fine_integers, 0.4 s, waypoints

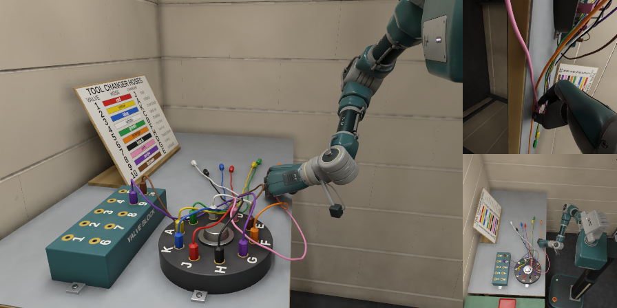R 373 -243 12, 39 -72 -58, 86 51 -5, 4, tips 15 34 125, 15 63 127, 6 43 74, -10 40 66, -22 39 60. Base. Camera 223 578 404, 31 -90 -32, -95 -32 1
37347,-24253,1243,10914,19774,-6339,378,1474,3447,12486,1486,6304,12736,626,4346,7431,-982,4032,6599,-2153,3919,5967,0,0,0

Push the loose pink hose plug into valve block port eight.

37121,-24448,965,10906,19855,-6457,0,1894,6482,11141,2210,2753,11092,631,4362,6910,-978,4031,6128,-2036,3918,5623,0,-10,-1
